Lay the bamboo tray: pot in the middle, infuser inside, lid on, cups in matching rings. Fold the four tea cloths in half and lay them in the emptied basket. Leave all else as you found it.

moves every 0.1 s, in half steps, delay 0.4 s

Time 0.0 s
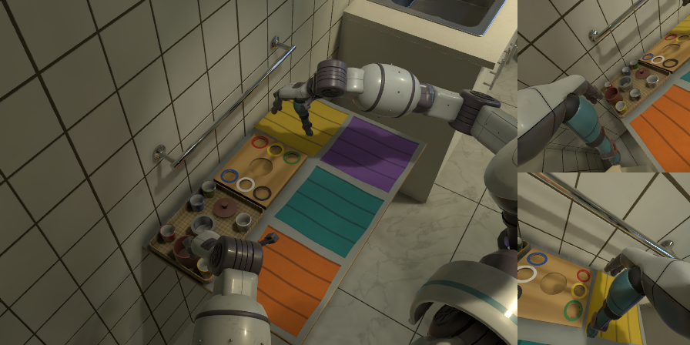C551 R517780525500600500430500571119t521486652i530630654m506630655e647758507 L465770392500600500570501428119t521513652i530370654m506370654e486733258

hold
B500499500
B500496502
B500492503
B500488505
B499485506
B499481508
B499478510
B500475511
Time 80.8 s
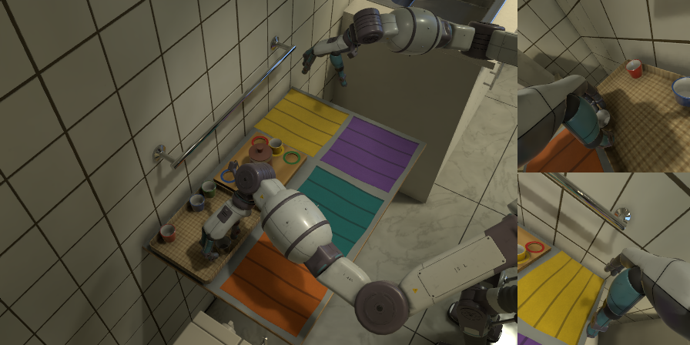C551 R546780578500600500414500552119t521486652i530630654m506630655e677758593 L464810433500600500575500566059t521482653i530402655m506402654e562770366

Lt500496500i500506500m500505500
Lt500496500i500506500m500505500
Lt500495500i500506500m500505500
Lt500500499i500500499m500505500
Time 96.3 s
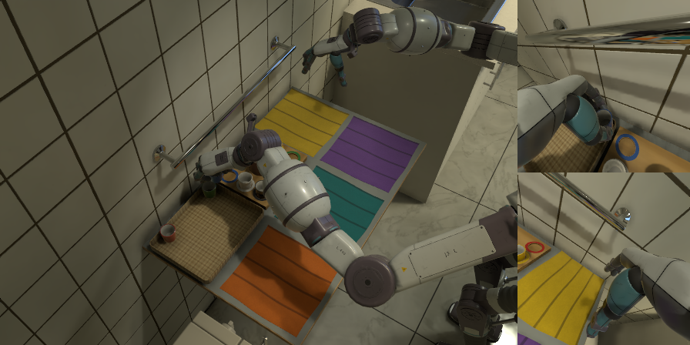C551 R546780578500600500414500552119t521486652i530630654m506630655e677758593 L458794488488593536597503524035t521471653i530415654m506416654e558770383

L513532516
L507530509
L503524504
L502514502
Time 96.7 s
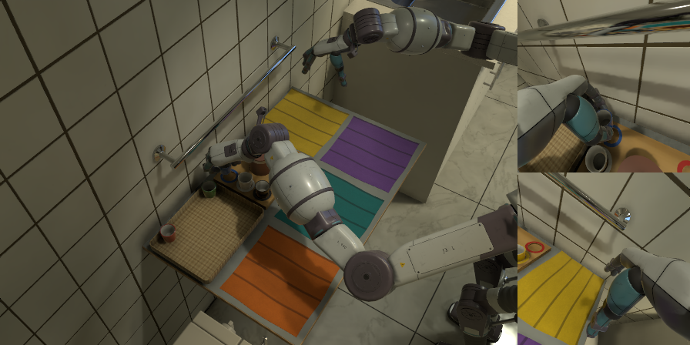C551 R547780578500600500414500552119t521486652i530630654m506630655e677758593 L464797497490593536598503519035t522471653i530415654m506416654e559772387

L500504500
hold
hold
L500502498
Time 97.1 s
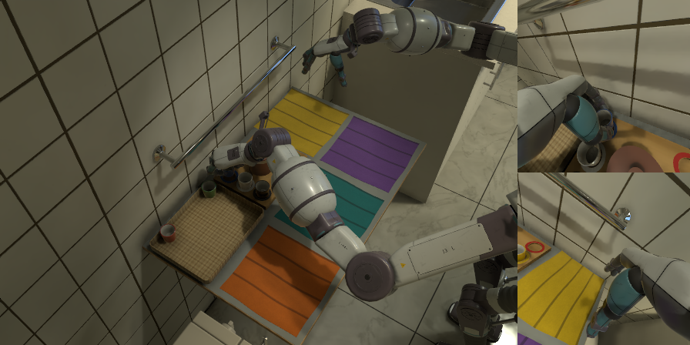C551 R546781578500600500414500552119t521486652i530630654m506630655e677758593 L465802498490593537598503519035t522471653i530415654m506416654e561775388

L500504498
L500506498
L500508500
L500508500
L500506500
L500506500
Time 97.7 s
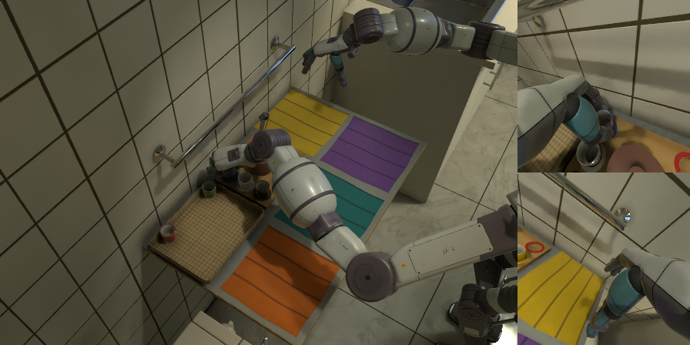C551 R546780578500600500414500552119t521486652i530630654m506630655e677758593 L465803498490593537598503519035t522471653i530415654m506416654e561776388

L500508500
L500508500
L500508498
L500506498
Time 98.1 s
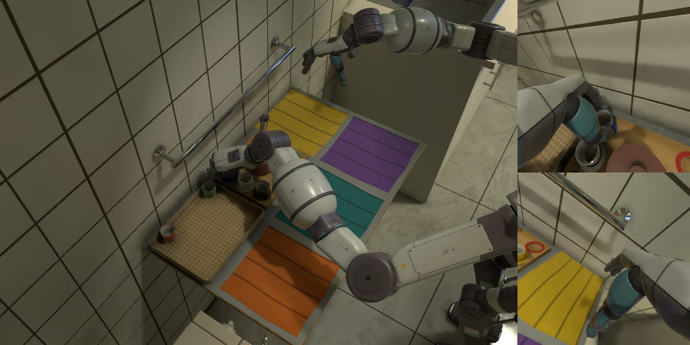C551 R546781578500600500414500552119t521486652i530630654m506630655e677758593 L465805498490592537598503519035t522471653i530415654m506416654e561776388

L500504500
L500504500
hold
L500506500
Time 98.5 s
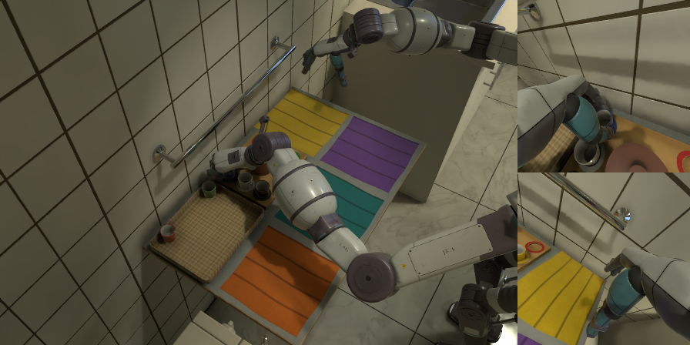C551 R546780578500600500414500552119t521486652i530630654m506630655e677758593 L465806498490592537598503519035t522471653i530415654m506416654e562777388

L500500500
hold
hold
hold
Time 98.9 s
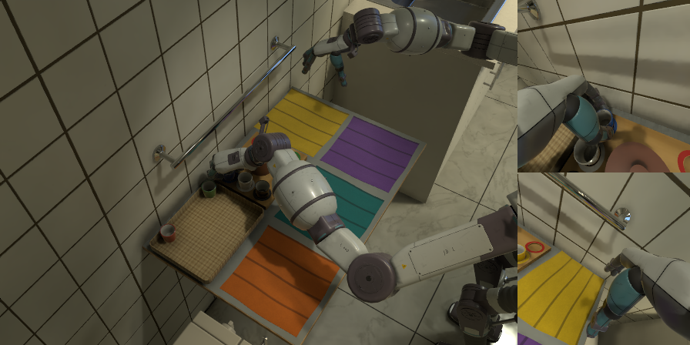C551 R547780578500600500414500552119t521486652i530630654m506630655e677758593 L465807498490592537598503519035t522471653i530415654m506416654e562777388

hold
hold
Lt500494499i499504499m500502499
Lt500499500i500501500m500501500
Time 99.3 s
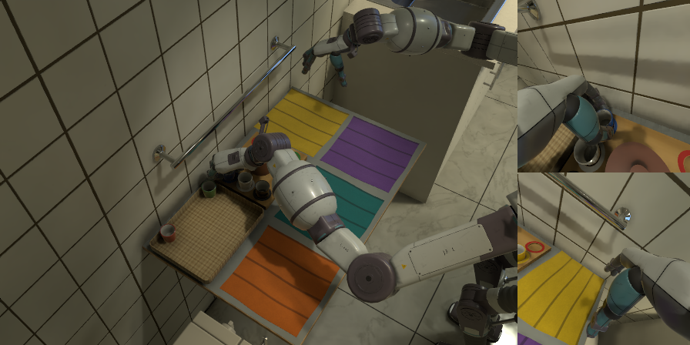C551 R546781578500600500414500552119t521486652i530630654m506630655e677758593 L465807498490593537598503519035t523471653i530415654m506416654e562777388

Lt500501500i500499500m500499500
hold
Lt500501500i500499500m500498500
Lt500501500i500499500
Lt500504500i500495500m500495500
Lt500508500i500491500m500490500
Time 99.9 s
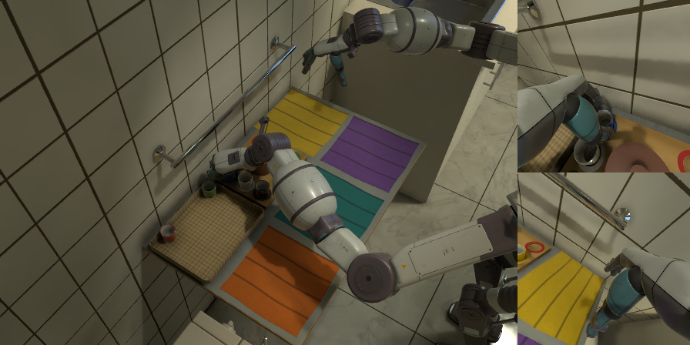C551 R546780578500600500414500552119t521486652i530630654m506630655e677758593 L465807498490592537598503519038t523473653i530413654m505415654e562777388

Lt499507500
Lt499504500m500494500
Li499499500
hold
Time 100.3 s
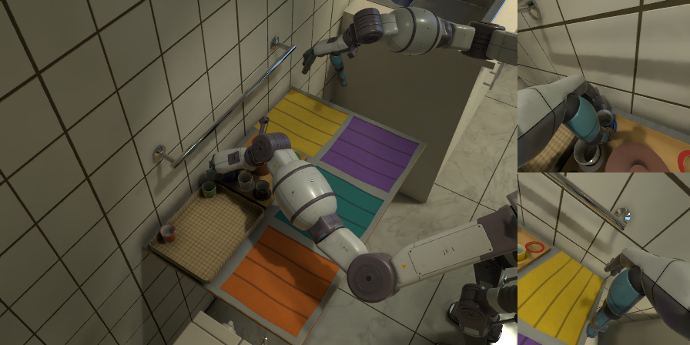C551 R546780578500600500414500552119t521486652i530630654m506630655e677758593 L465807498490593537598503519044t522475653i531410654m505412654e562777388

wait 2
L500492500t500499500
L500484500
L500472500
L500464498502498498500
L493462491504494497500
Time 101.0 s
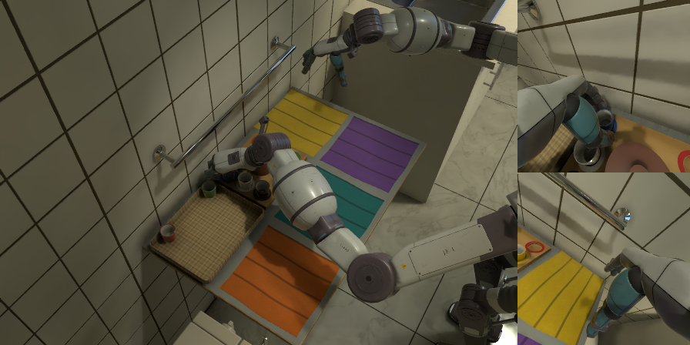C551 R546780578500600500414500552119t521486652i530630654m506630655e677758593 L465807498490592537598503519056t522480653i530404654m505404655e562777388

L485470484504490499500
L478484475506486499500
L473496468510482499500
L472504464510478499500e502502490
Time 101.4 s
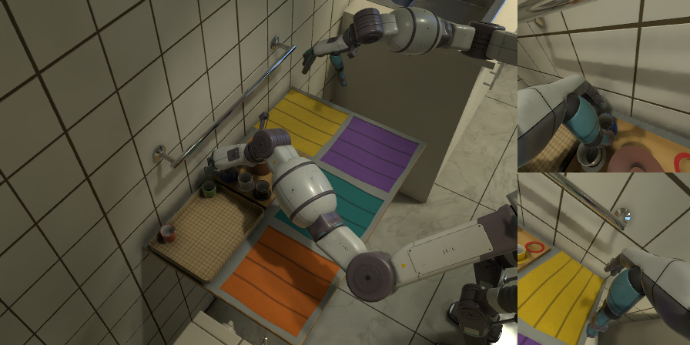C551 R546780578500600500414500552119t521486652i530630654m506630655e677758593 L465801498491592537598502519055t522480653i530404654m505404655e561776388

L473504466508478499500
L473504468508478499500
L473508470510478499500
L476514475506482501500
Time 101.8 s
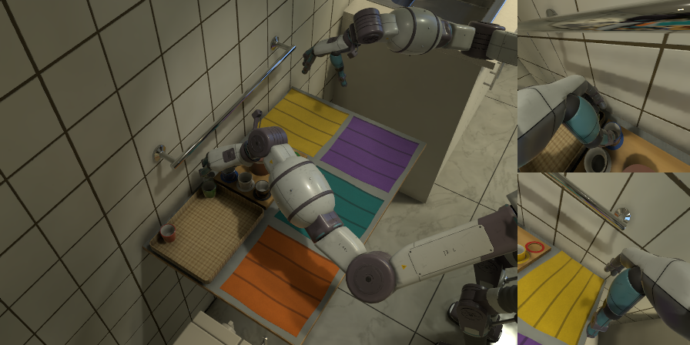C551 R547780578500600500414500552119t521486652i530630654m506630655e677758593 L461797493488590541596500529055t522480653i530404654m505404655e561775387

L479520483502486502500
L485524492502490500500
L490522498500494500500
L492516499
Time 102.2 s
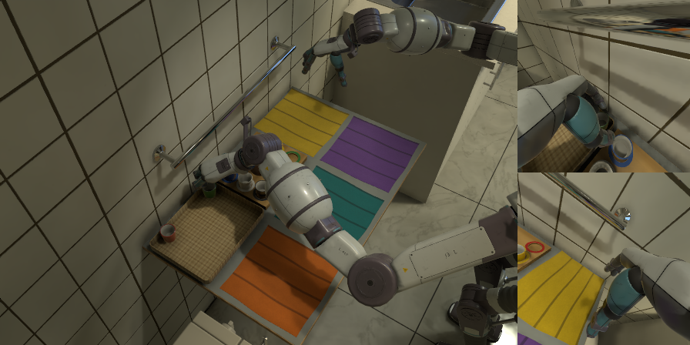C551 R547781578500600500414500552119t521486652i530630654m506630655e677758593 L455798486482587545589496545055t522480653i530404654m505404655e562776386

L496510501500496502500
L498504500
L500502500500500500500
hold
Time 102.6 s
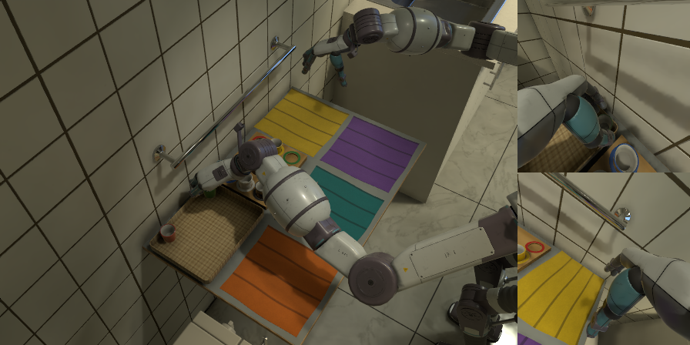C551 R546780578500600500414500552119t521486652i530630654m506630655e677758593 L451802484478587545586495551055t522480653i530404654m505404655e562778388

hold
L500504500
L500510500
L500516502
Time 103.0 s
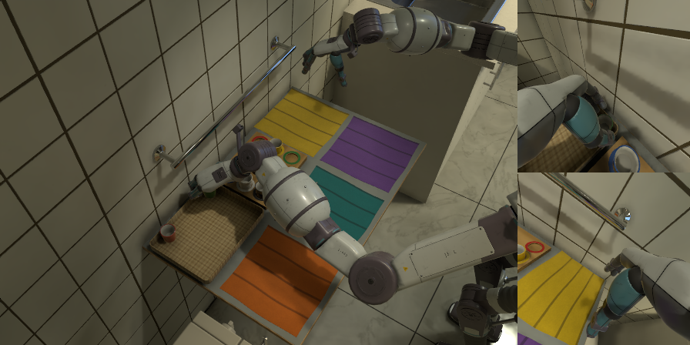C551 R546780578500600500414500552119t521486652i530630654m506630655e677758593 L450804483477587544585496552055t522480653i530404654m505404655e563778389

L500520502
L500520500e502502498
L500516500e499500496
L500510500
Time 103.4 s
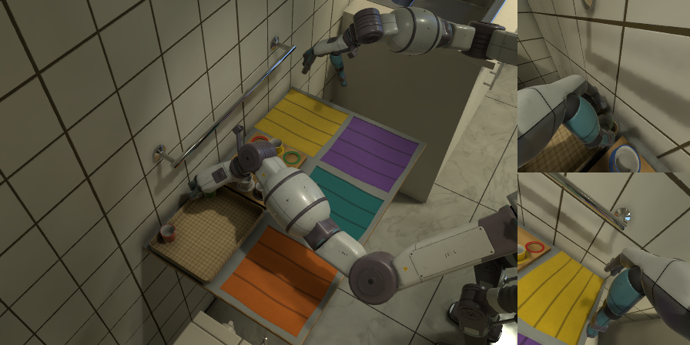C551 R546780578500600500414500552119t521486652i530630654m506630655e677758593 L450805483477587544585496552055t522480653i530404654m505404655e563779389

hold
L500506500
Lt500498500i500502500m500502500
Lt500495500i500505500m500505500
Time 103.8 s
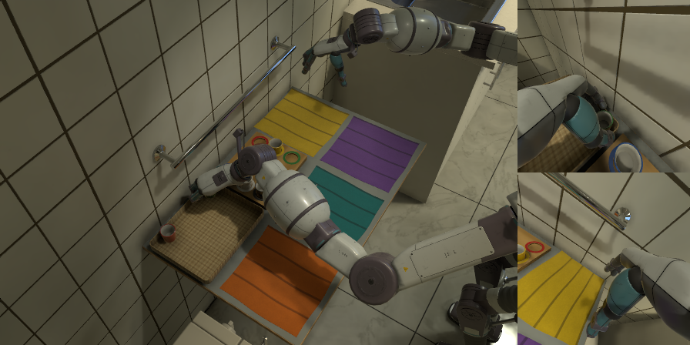C551 R546781578500600500414500552119t521486652i530630654m506630655e677758593 L450809484477587544585496552055t522480653i530404654m505404655e563779389

hold
Lt499496500i500504500m500505500
Lt499496500i500504500m500505500
Li500504500m500505500
Lt500496500i500504500m500505500
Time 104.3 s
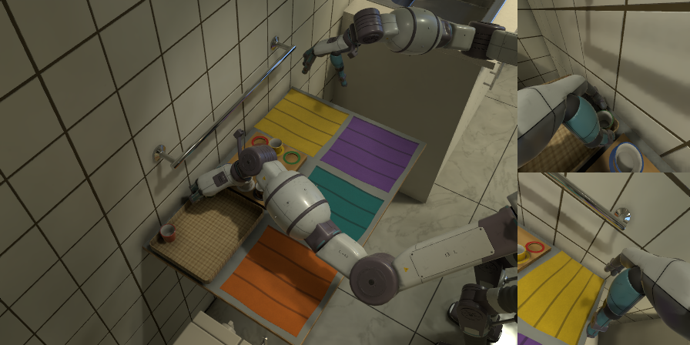C551 R547780578500600500414500552119t521486652i530630654m506630655e677758593 L450809483477587544585496552052t522478653i530406654m505406655e563780388

Lt499500500i500504500m500505500
Li500504500m500505500
Lt500497499i500501500m500500499
Lt500491498i500501499m500500499
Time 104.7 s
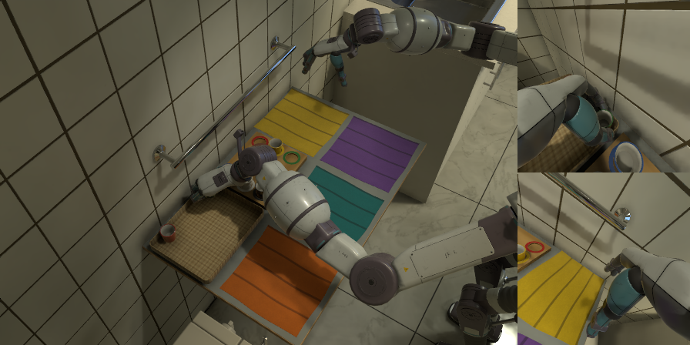C551 R547780578500600500414500552119t521486652i530630654m506630655e677758593 L450809484477587544585496552042t522474653i530411654m505412655e563780389

Lt501487498i500503499m500501499
Li500505499
Lm501503499
Lt500489498i500506499m501504499
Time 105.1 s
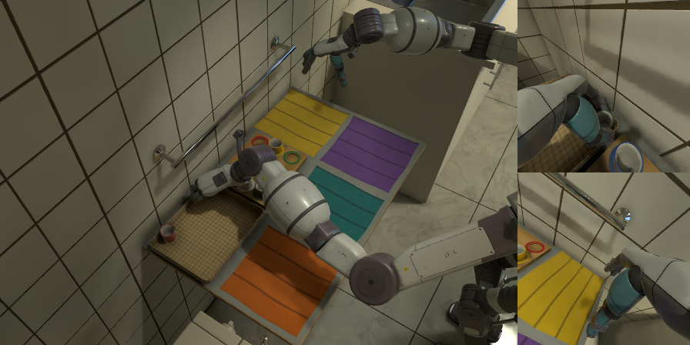C551 R547780578500600500414500552119t521486652i530630654m506630655e677758593 L450809484477587545585496552040t522475653i530414655m505416654e563779389

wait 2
L500490498
L503476493
L509458491t500491498i500504499m500503499
L516450487t500493499i500503499m500502499
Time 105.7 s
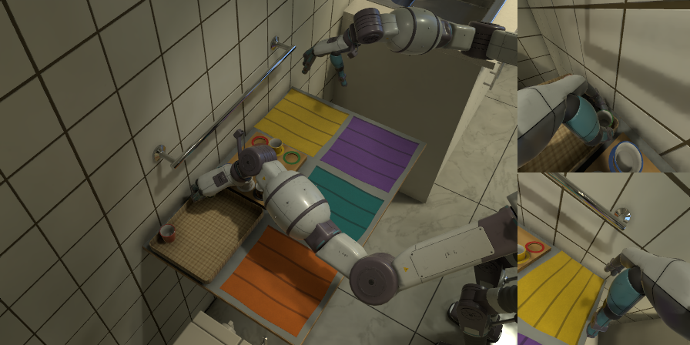C551 R547780578500600500414500552119t521486652i530630654m506630655e677758593 L451809484477587545585495552037t522473653i530414654m506416654e563780389

L530450487
L547460487t500492499i500505499m500503499
L559474489t500490498m500504499e511504462
L565484488i500506499e512506460
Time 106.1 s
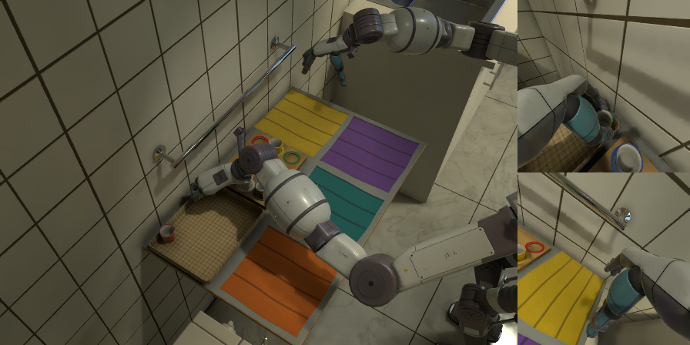C551 R546781578500600500414500552119t521486652i530630654m506630655e677758593 L451805482477587544585496552037t522472653i530414654m506415654e563779387

L567492490e515510463
L569494490500500498500e517512467
L568492492i499506499e516512471
L568492496e517512475
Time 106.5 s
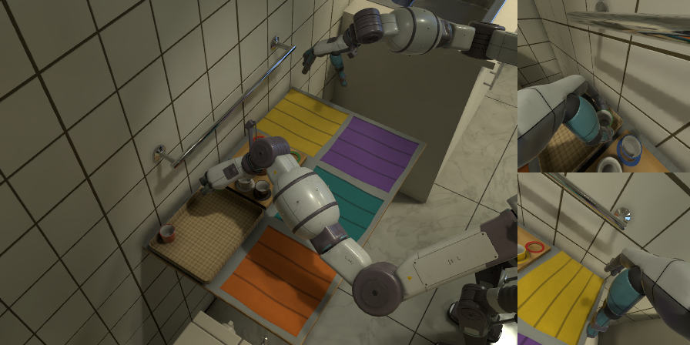C551 R546781578500600500414500552119t521486652i530630654m506630655e677758593 L461796480477586544585496552037t522472653i530414654m506415654e564779380

L569494502e513512482
L568492508e513510490
L567498516e510514501
L565496527e508514511
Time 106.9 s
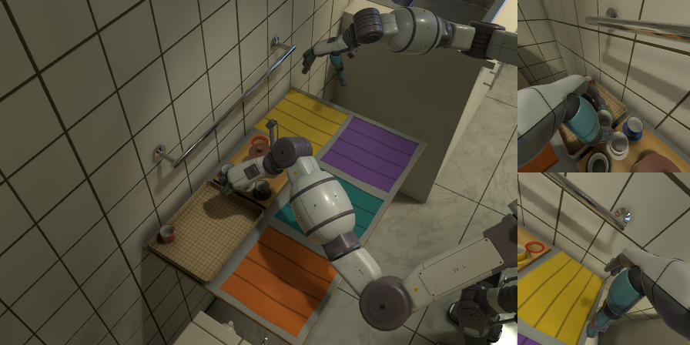C551 R546780578500600500414500552119t521486652i530630654m506630655e677758593 L475794478476586544585496553037t522471653i530414654m506415654e568781373

L562500535e505516521
L557498540e504514530
L553502545e504516538
L550500549t500492499e502516542
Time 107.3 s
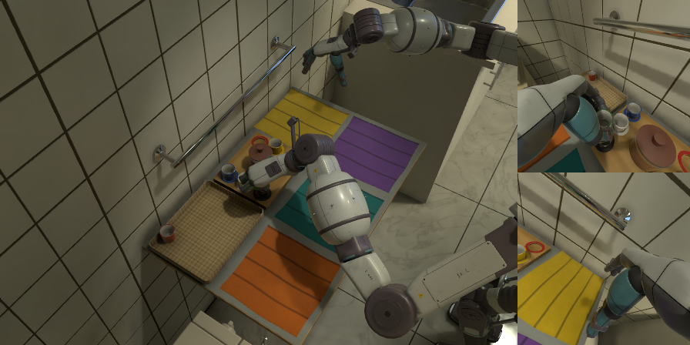C551 R546780578500600500414500552119t521486652i530630654m506630655e677758593 L490792479476586544585496553037t522471653i530414654m506415654e571784370

L546502554t499494499i500504499m500503499e503514548
L543502556500498500500e502514554
L537502559500494500500t500493499e501512563
L531504562500494498500e502512568
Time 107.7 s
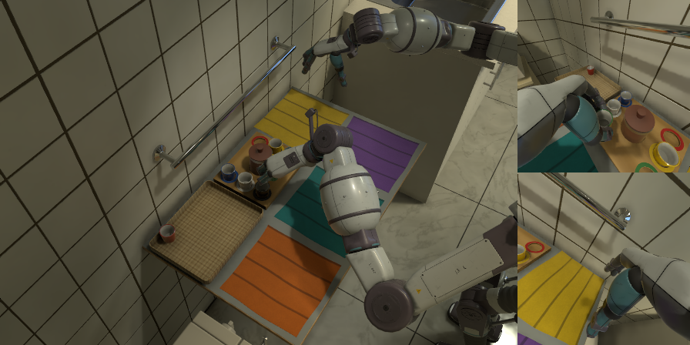C551 R546780578500600500414500552119t521486652i530630654m506630655e677758593 L502792487477587544585496553037t522471653i530414654m506415654e572788376

L526502565500494500500e503508572
L524510563500492500500e504508570
L518516556500492500500
L515528546500494500500
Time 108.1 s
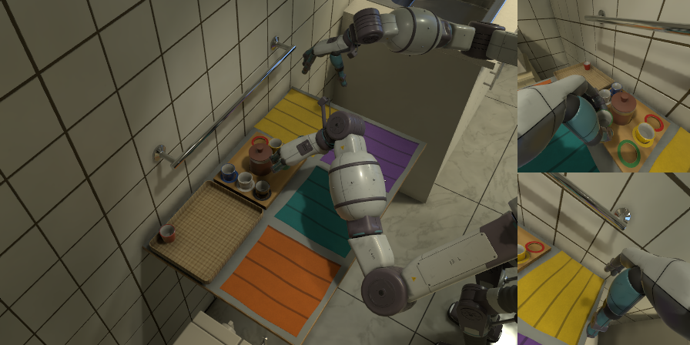C551 R547781578500600500414500552119t521486652i530630654m506630655e677758593 L511793499476587544584496554037t522472653i530414654m505415654e573791387

L508534529
L502534512
L498528500
L500518500
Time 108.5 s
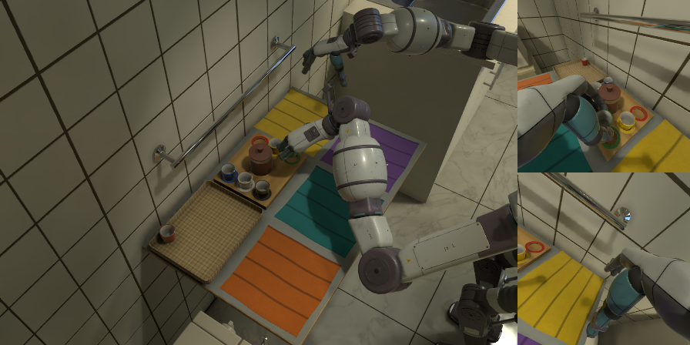C551 R546781578500600500414500552119t521486652i530630654m506630655e677758593 L516795513474587543581495559037t522472653i530414654m505415654e574793402

L500508500
hold
hold
hold
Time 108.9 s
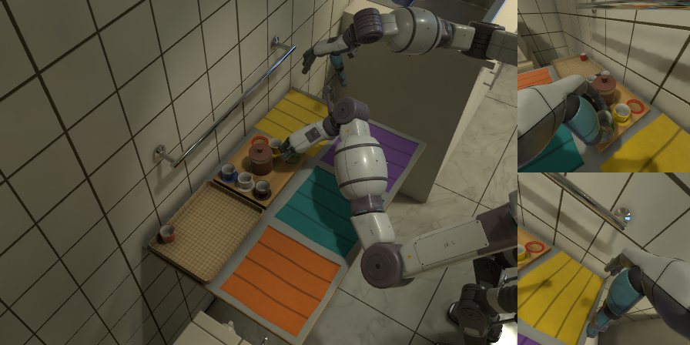C551 R546780578500600500414500552119t521486652i530630654m506630655e677758593 L517802517473587542580496560037t522472653i530414654m505415654e576795405

hold
L500502500
L500506500
L500508500
L500506500e497496496
L500506500
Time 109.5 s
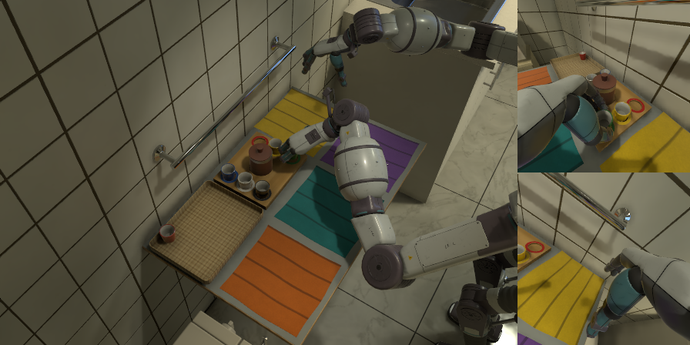C551 R546780578500600500414500552119t521486652i530630654m506630655e677758593 L517803517473587542580495560037t522472653i530414654m505415654e577796405

L500506500
L500508500
L500506502
L500506500
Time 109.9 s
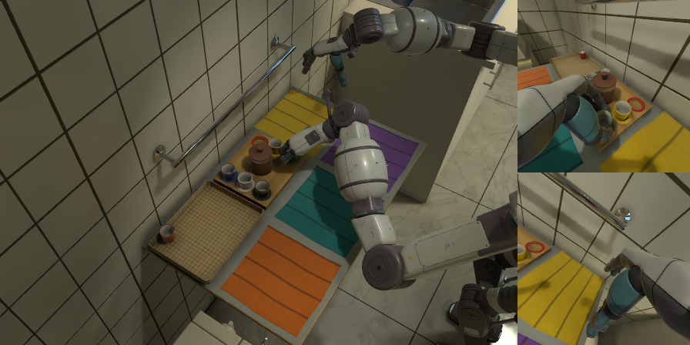C551 R546780578500600500414500552119t521486652i530630654m506630655e677758593 L517804517473587542580495560037t522472653i530414654m505415654e577796404

L500506500
L500504500
L500504500
L500504500
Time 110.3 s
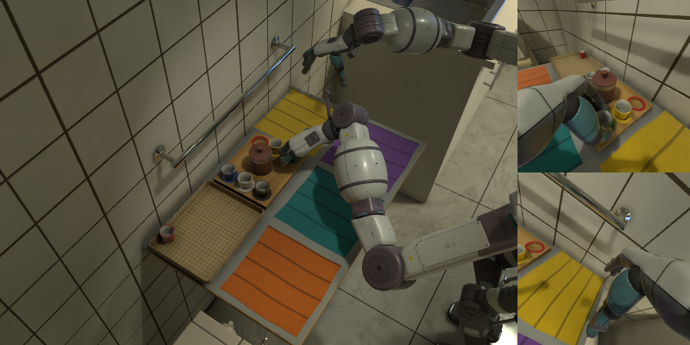C551 R546781578500600500414500552119t521486652i530630654m506630655e677758593 L517806517473587542580496560037t522472653i530414654m505415654e577796404

hold
L502504500
L500500500
hold
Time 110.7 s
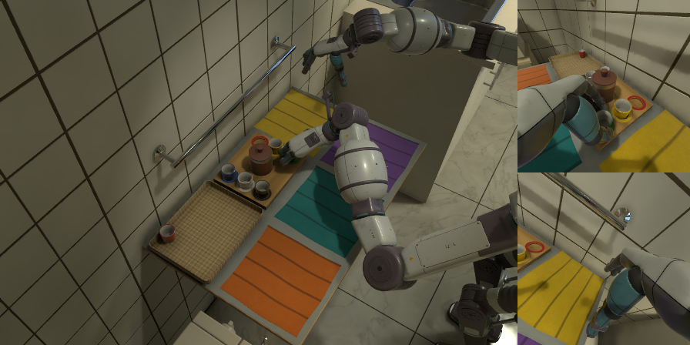C551 R546780578500600500414500552119t521486652i530630654m506630655e677758593 L517807517473587542580496560037t522472653i530414654m505415654e577796404

hold
hold
hold
hold
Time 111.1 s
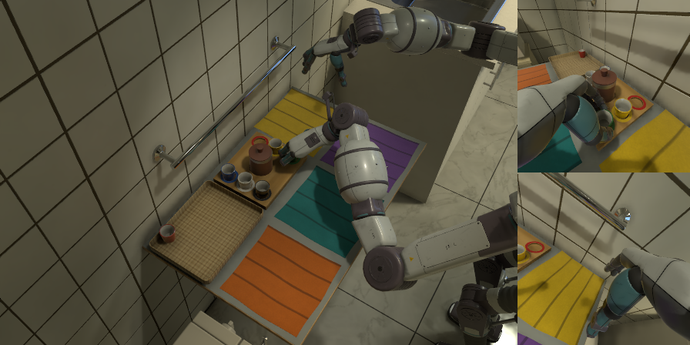C551 R547780578500600500414500552119t521486652i530630654m506630655e677758593 L517807517473587542580496560037t522472653i530414654m505415654e578796404

Lt500496500i500502500m500502500
Lt500499500i500501500m500501500
L502500500t500501500i500499500m500499500
hold
Lt500501500i500499500m500499500
Li500499500m500498500
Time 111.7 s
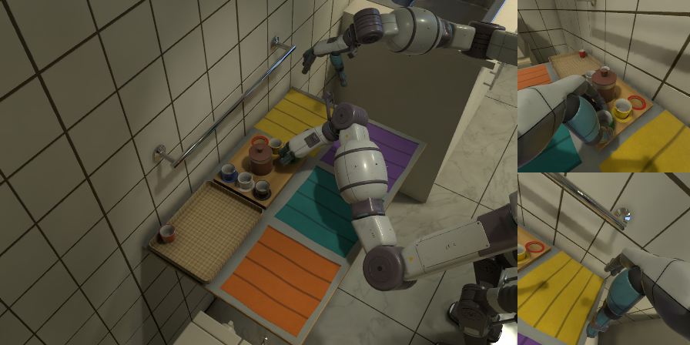C551 R546780578500600500414500552119t521486652i530630654m506630655e677758593 L517807517473587542580496560038t522472653i530414654m505415654e578796404

Lt500504500i500495500m500495500
Lt500507500i500492500m500490500
Li500492500
Li500496500
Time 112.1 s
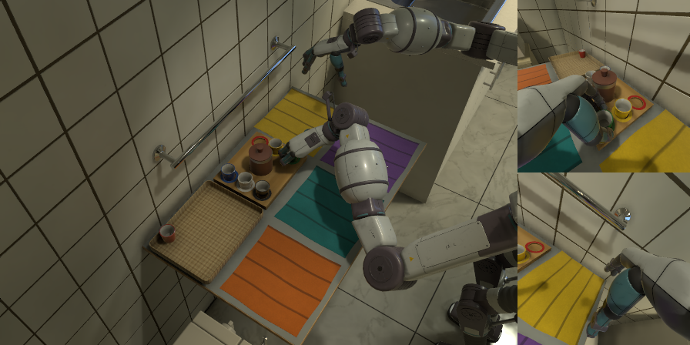C551 R546780578500600500414500552119t521486652i530630654m506630655e677758593 L517807517473587542580496560040t522474653i530412654m505414654e578796404

hold
hold
hold
Lt499500500
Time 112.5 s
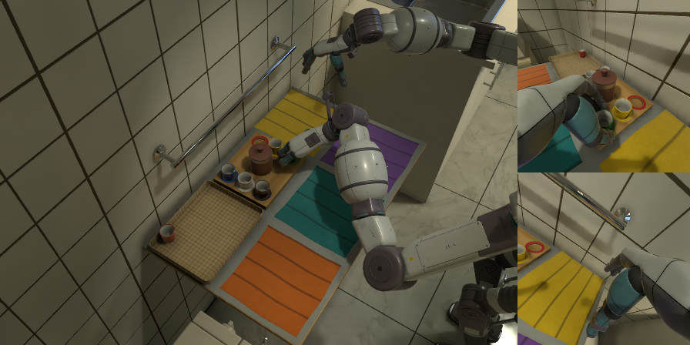C551 R546780578500600500414500552119t521486652i530630654m506630655e677758593 L517807517473587542580496560054t522480653i530405654m505405654e578796404

hold
Li500499500
hold
L500494500
L500482498
L499464496
L500446488
L498442472e482482487
L490462445498500500500e484484458
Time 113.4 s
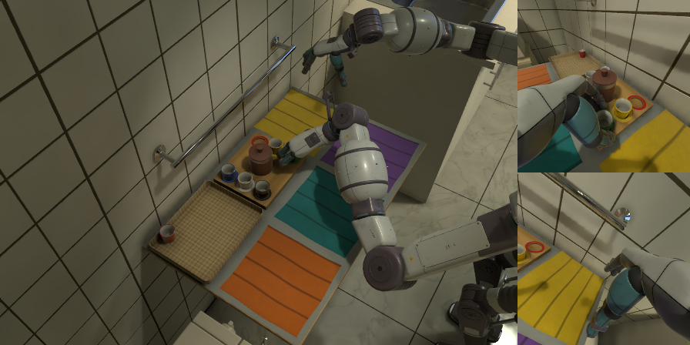C551 R546781578500600500414500552119t521486652i530630654m506630655e677758593 L517806517473587542580496560057t521481653i530403654m505404654e578796404

L483484424e491490437
L475496417498500498500e495494428
L468496420498500498500e496490430
L461498425496500501500e496486432
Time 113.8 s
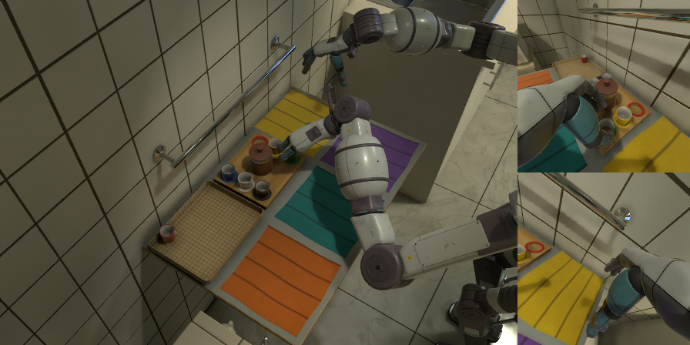C551 R547780578500600500414500552119t521486652i530630654m506630655e677758593 L517796514473586543580496560057t521481653i530403654m505404654e575794403

L453500430e497482436
L446502433498500500500e495482440
L440504438498500500500e494480446
L437502441e495480452
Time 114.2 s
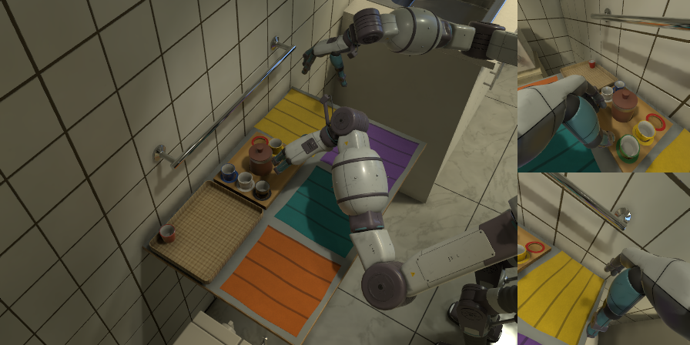C551 R546780577500600500414500552119t521486652i530630654m506630655e677758593 L512794497473587541580496560057t521481653i530403654m505404654e574792388

L435500443498500502500e495478454
L435502445496502503500e494478458
L432502448e495478464
L428502450e494478471
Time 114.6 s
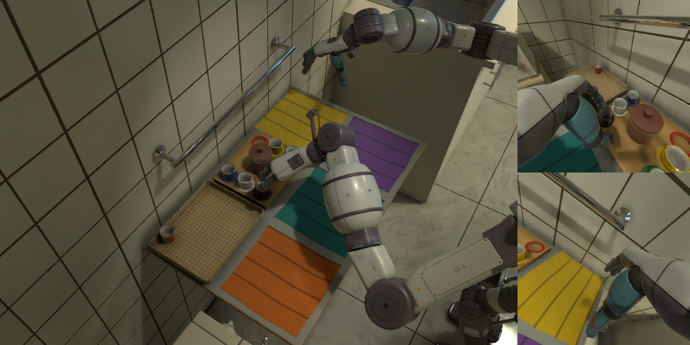C551 R547781578500600500414500552119t521486652i530630654m506630655e677758593 L501794482473588539580498560057t521481653i530403654m505404654e573788375

L426504454498500502500
L425506459
L423506461498500502500
L422506463496500503500e487480496
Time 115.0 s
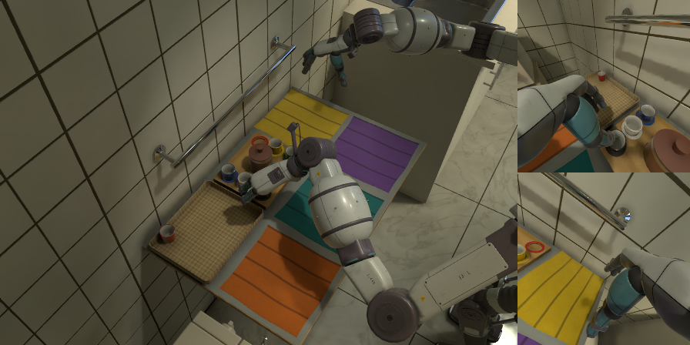C551 R547780578500600500414500552119t521486652i530630654m506630655e677758593 L487795470473588538581500559057t521481653i530403654m505404654e572783367

L422506467e484480500
L422506467499500504500e484482504
L422510467499498504500e487486508
L420506467499498504500
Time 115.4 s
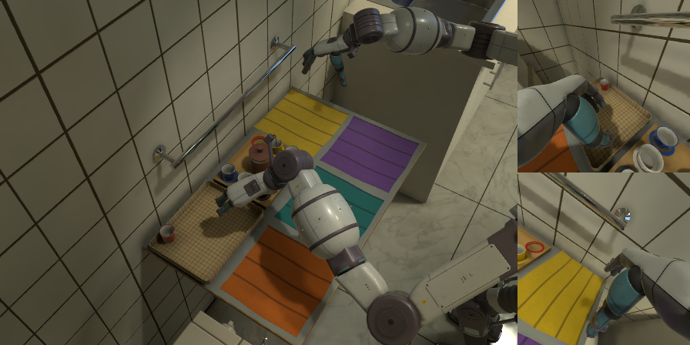C551 R546780578500600500414500552119t521486652i530630654m506630655e677758593 L470796461472589537581501559057t521481653i530403654m505404654e570779364

L422506467
L422506467499500504500
L423510469497500505500
L428516476
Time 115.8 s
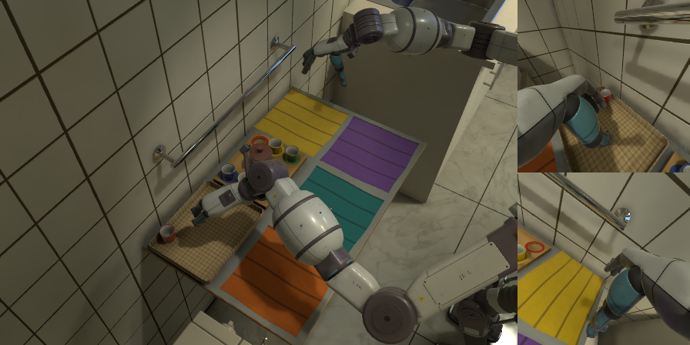C551 R546780578500600500414500552119t521486652i530630654m506630655e677758593 L453797453471589535581503559057t521481653i530403654m505404654e566775365

L437522485e482486531
L450526493e486488528
L464524499
L476520502
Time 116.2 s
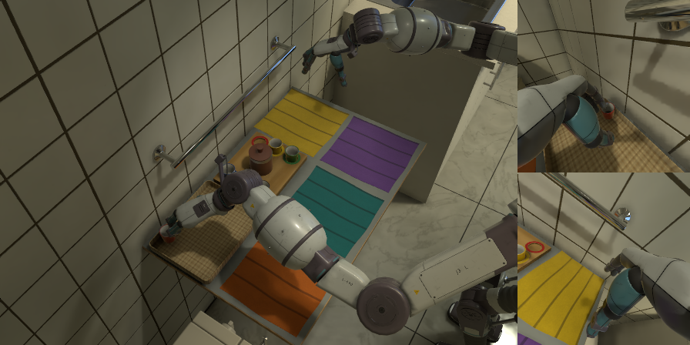C551 R546780578500600500414500552119t521486652i530630654m506630655e677758593 L436798445470589534581505558057t521481653i530403654m505404654e563772369

L486512504
hold
L500502502
hold
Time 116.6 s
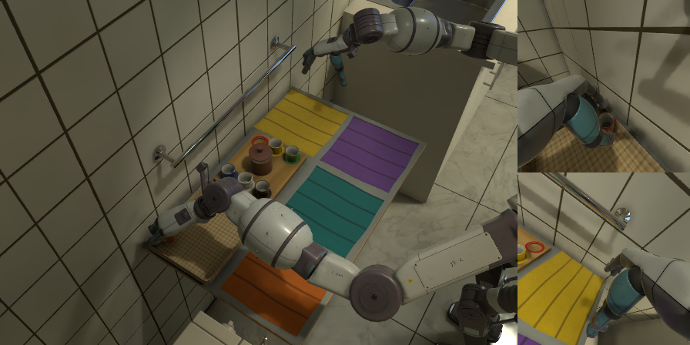C551 R546780578500600500414500552119t521486652i530630654m506630655e677758593 L425803443470589534581505558057t521481653i530403654m505404654e559769375

hold
L500504500
L500510500
L500514500
